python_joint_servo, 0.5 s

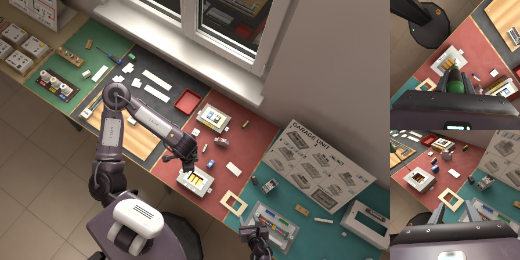R joints 63 87 -90 130 -26 -3 -114, 418 -177 168, 41 58 -70, 82 -58 0, 50. L joints 119 43 -121 128 -69 10 137, 371 161 211, -1 0 -100, 56 83 -1, 29. Torso joints 807. Base. Camera 146 -132 1508, 26 28 -92, 75 -66 1
right.servo_j([1.094, 1.512, -1.575, 2.264, -0.449, -0.050, -1.983])
right.gripper.move(0.050)
left.servo_j([2.075, 0.756, -2.108, 2.235, -1.211, 0.182, 2.390])
left.gripper.move(0.029)
torso.move(0.807)
base.move(0.000, 0.000, 0.000)

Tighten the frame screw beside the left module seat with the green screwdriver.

right.servo_j([1.094, 1.512, -1.575, 2.264, -0.448, -0.050, -1.984])
left.servo_j([2.050, 0.748, -2.126, 2.220, -1.191, 0.153, 2.381])
left.gripper.move(0.000)
